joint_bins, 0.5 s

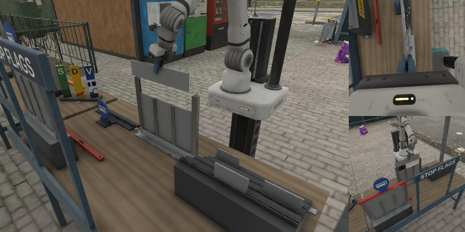R joints 8 9 115 -30 56 -81, 481 -155 1137, 0 -42 -91, -100 1 0, 6. Torso joints 553. Base. Camera 1111 521 1415, -64 -60 -48, -67 74 -3

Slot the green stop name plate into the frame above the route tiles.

121 123 131 129 133 133 0 128 128 128 128
